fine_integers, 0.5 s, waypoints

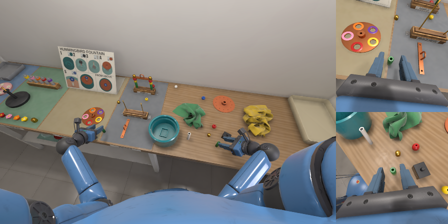R 368 -345 89, 54 44 -72, 64 -77 0, 40. L 535 364 90, 73 -22 -64, -28 -96 0, 40. Base. Camera 100 -8 830, 56 -6 -83, -11 -99 0
36831,-34514,8941,-25401,-9156,-10276,3970,53462,36396,8961,27164,-3891,12634,3958,0,0,0

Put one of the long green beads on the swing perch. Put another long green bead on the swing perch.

38209,-33278,4424,-25416,-9137,-10280,3970,55438,35767,4457,27187,-3912,12645,3958,2,0,0
